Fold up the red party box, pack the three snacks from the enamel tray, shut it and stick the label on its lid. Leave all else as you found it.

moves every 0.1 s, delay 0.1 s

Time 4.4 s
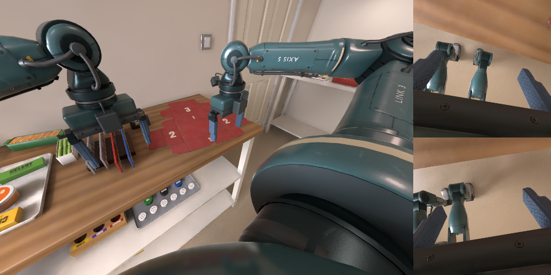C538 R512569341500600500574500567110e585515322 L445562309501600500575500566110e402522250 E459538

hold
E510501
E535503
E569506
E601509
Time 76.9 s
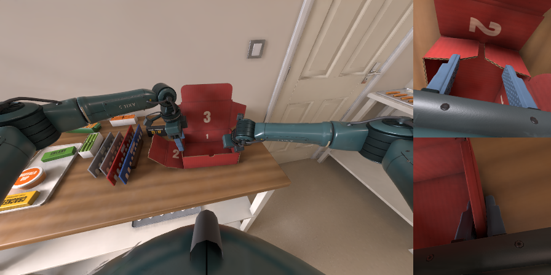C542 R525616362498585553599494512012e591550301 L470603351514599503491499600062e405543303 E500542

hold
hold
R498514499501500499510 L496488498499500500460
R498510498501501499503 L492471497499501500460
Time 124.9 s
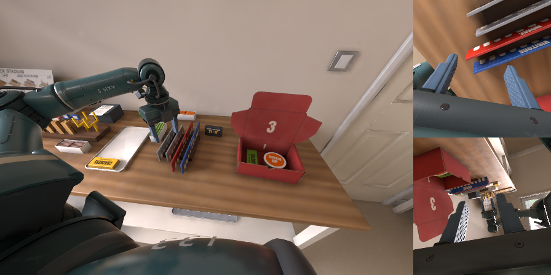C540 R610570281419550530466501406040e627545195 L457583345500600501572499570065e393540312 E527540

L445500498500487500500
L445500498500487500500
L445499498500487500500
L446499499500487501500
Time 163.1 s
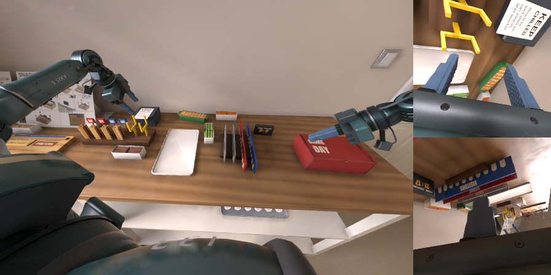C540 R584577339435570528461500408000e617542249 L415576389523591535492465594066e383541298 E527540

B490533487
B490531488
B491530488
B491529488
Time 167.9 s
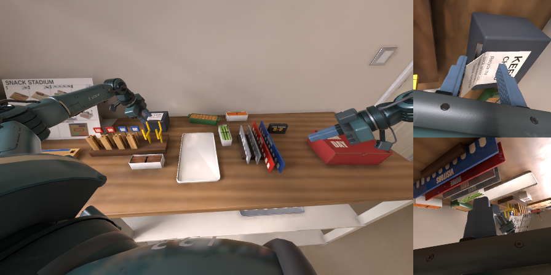C540 R584577339435570528461501408000e615542249 L420600401524591535495466594041e390546309 E527540

L500502498500500501483
L500503497
L500503497500499500486
L500503497
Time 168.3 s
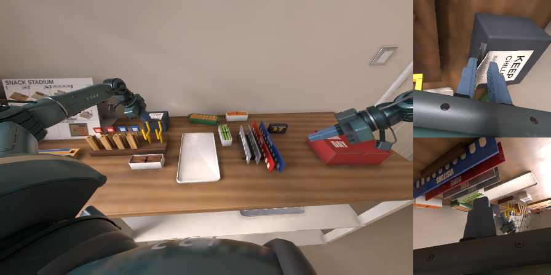C540 R584577339435570528461500408000e615542249 L420600399524591534496466594016e389546308 E527540

L500504496500500500500
hold
L500504495
L500503495
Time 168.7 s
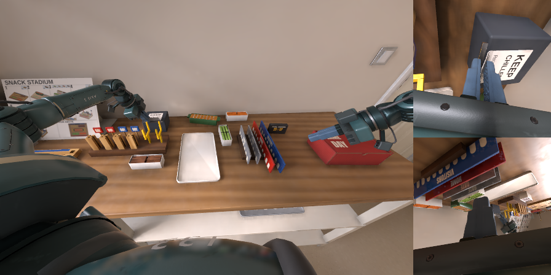C540 R584577339435570528461500408000e615542248 L420600399524590536495464593007e387545306 E527540

L500503496498500500490
L500503497
hold
hold
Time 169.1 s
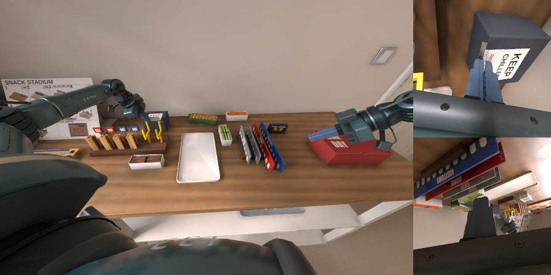C540 R584577339435570528461500408000e615542248 L420599399524590537494463593000e387545306 E527540

hold
hold
hold
L500492496502501501500
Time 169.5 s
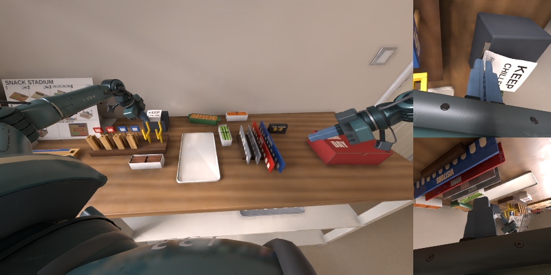C540 R584577339435570528461500408000e615542248 L420599398524590536495464593000e387545306 E527540

L500479493505500501500
L500467493509500500500
L500464493512500500500
L500461493515500501500
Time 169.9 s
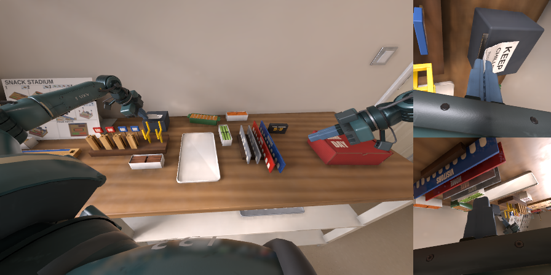C540 R584577339435570528461500408000e615542248 L420592396524588542495458590000e384543301 E527540

L500457492517500501500
L500454492519500501500
L500457492519500501500
L500473495512500501500
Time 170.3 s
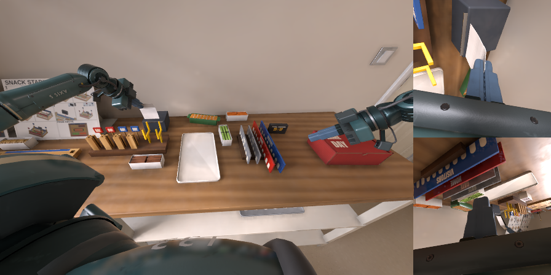C540 R584577339435570528461500408000e615542248 L420574393522575562496437578000e377540290 E527540

L500490498504500500500
hold
hold
L500500500
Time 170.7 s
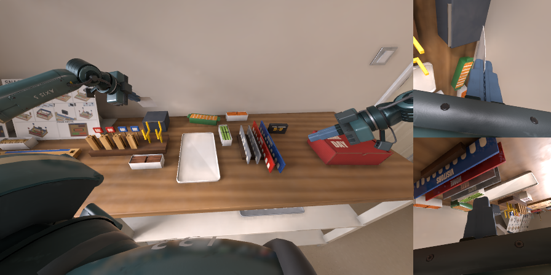C540 R584577339435570528461500408000e615542248 L420567391522568570497429570000e375539286 E527540

hold
hold
B501498501
B502495502
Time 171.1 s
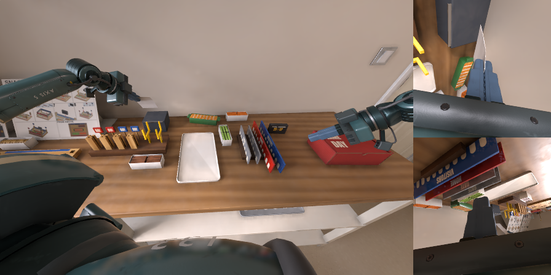C540 R584577339435570528461500408000e615542248 L420567391522568570496429571000e375539286 E527540

B502492503
B503490504
B504488505
B505486506
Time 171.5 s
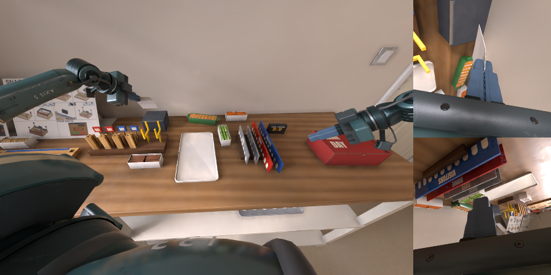C540 R584577339435570528461500408000e615542248 L420567391522568570496429571000e375539286 E527540

B505484506
B506481507
B507479508
B508477510
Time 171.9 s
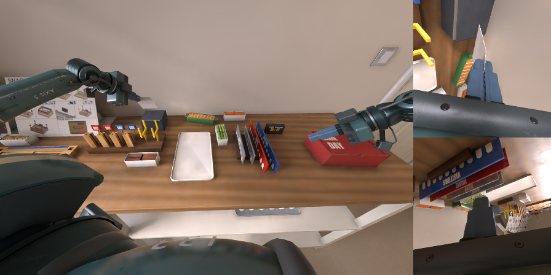C540 R584577339435570528461500408000e615542248 L420567391522568570496429571000e376539286 E527540

B508475510
B509473511
B509471511
B510469512
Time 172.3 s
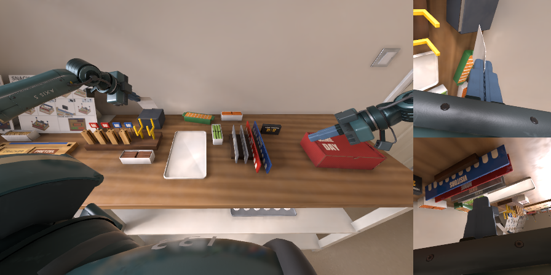C540 R584577339435570528461500408000e615542248 L420567391522568570496429571000e376539286 E527540

B511468513
B511466514
B512465514
B512464515
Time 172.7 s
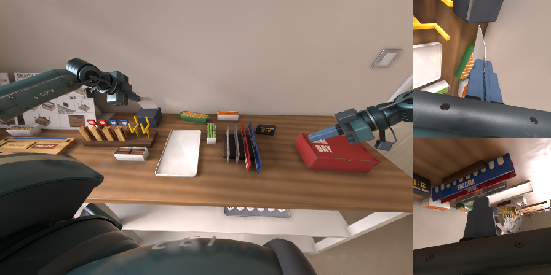C540 R584577339435570528461500408000e615542248 L420567391522568570496429571000e375539286 E527540

B513463515
B513461516
B513460516
B513460516
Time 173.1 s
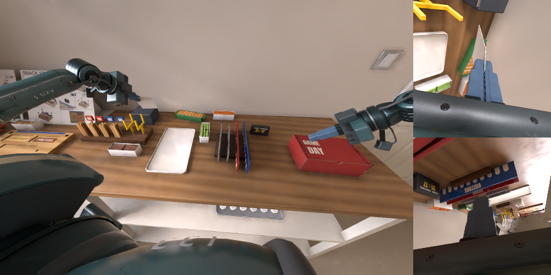C540 R584577339435570528461500408000e615542248 L420567391522568570496429571000e376539286 E527540

B513460516
B514459517
B514458517
B514458517
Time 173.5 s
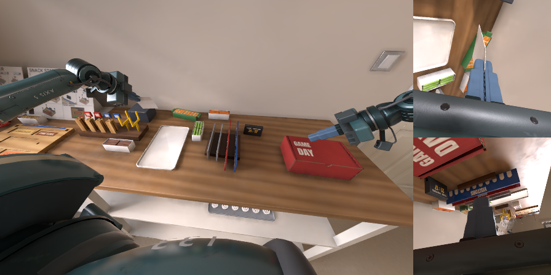C540 R584577339435570528461500408000e615542248 L420567391522568570496429571000e375539286 E527540

B514459516
B514459516
B514459516
B514459517
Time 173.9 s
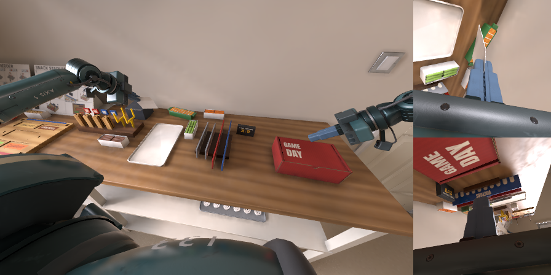C540 R584577339435570528461500408000e615542248 L420567391522568570496429571000e375539286 E527540

B513460517
B513460516
B513461515
B513462515
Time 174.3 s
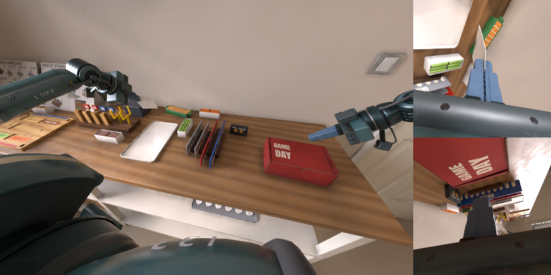C540 R584577339435570528461500408000e615542248 L420567391522568570496429571000e375539286 E527540

B512464515
B511465514
B511466513
B511468513
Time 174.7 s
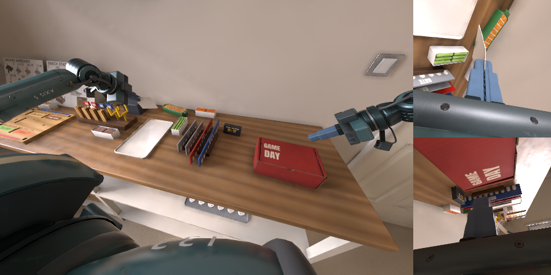C540 R584577339435570528461500408000e616542249 L420567391522568570496429571000e377539285 E527540

B511469513
B510471512
B509473511
B508475510
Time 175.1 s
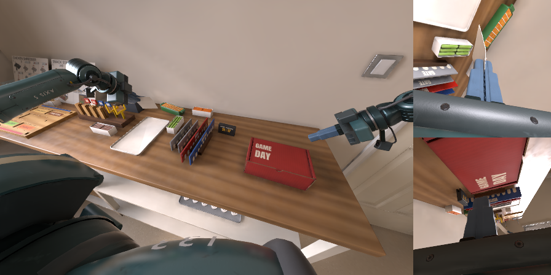C540 R584577339435570528461500408000e615542248 L420567391522568570496429571000e375539286 E527540

B507477509
B507479508
B506481508
B505483507
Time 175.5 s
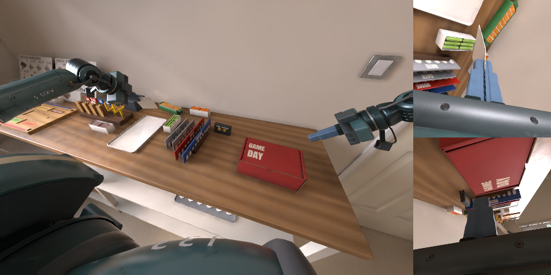C540 R584577339435570528461500408000e615542248 L420567391522568570496429571000e375539286 E527540

B505485506
B504488505
B503490504
B502493503
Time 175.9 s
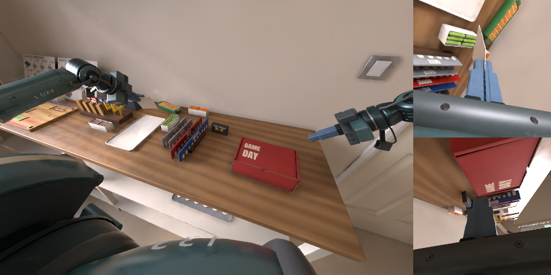C540 R584577339435570528461500408000e615542248 L420567391522568570496429571000e375539286 E527540

B502495502
hold
hold
hold
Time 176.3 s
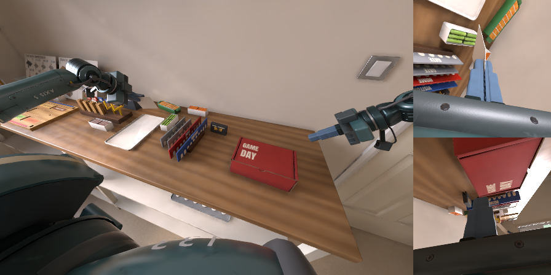C540 R584577339435570528461500408000e615542248 L420567391522568570496429571000e375539286 E527540

hold
hold
L521501492500502500500
L541503485500504500500
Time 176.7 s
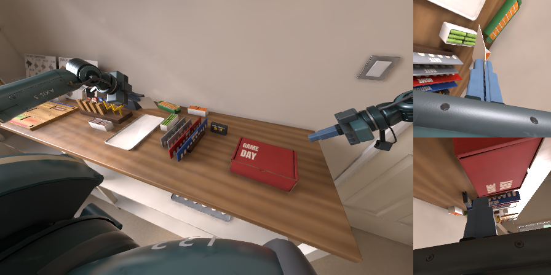C540 R584577339435570528461500408000e615542248 L420567391522568570496429571000e375539286 E527540

L551504481500505500500
L550504482500505500500
L550503482500505500500
L551503481500505500500
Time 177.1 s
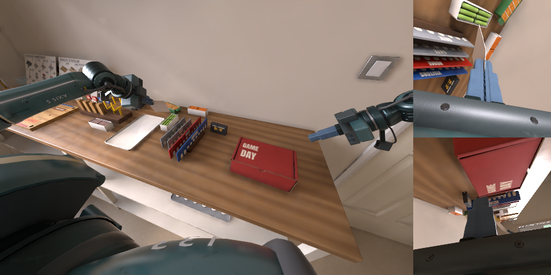C540 R584577339435570528461500408000e615542248 L439569384526568568501429571000e377539290 E527540

L551504481500505500500
L550504482500505500500
L550503482500505500500
L551503481500505500500
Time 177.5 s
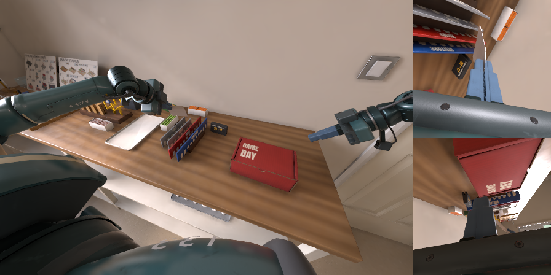C540 R584577339435570528461500408000e615542248 L461570377531568566506429571000e382542299 E527540

L551504481500505499500e523506529
L550504482500505499500e526504529
L550503482500505500500
L550503481500505500500
